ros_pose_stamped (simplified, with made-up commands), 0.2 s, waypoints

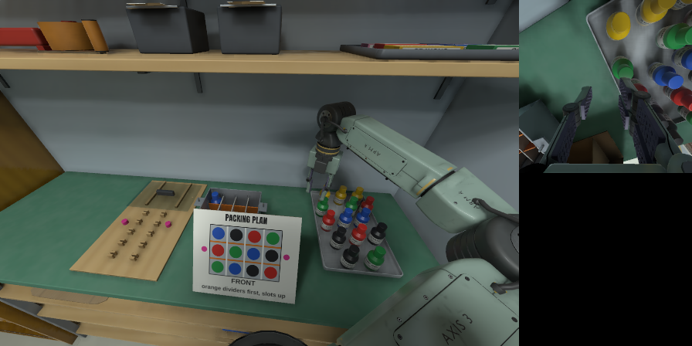R 710 -131 123, 0 1 -100, -43 -90 -1, 38. Base. Camera 243 9 527, 80 9 -60, 11 -99 0
pose: {position: {x: 0.7100, y: -0.1313, z: 0.1227}, orientation: {x: -0.975, y: 0.222, z: 0.001, w: 0.004}}
gripper: {position: 0.0375}
base: {forward: 0.0000, left: 0.0000, turn_left: 0.000}

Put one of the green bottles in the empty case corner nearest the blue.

pose: {position: {x: 0.7118, y: -0.1663, z: 0.1227}, orientation: {x: -0.979, y: 0.205, z: 0.000, w: 0.000}}
base: {forward: 0.0000, left: 0.0002, turn_left: 0.000}
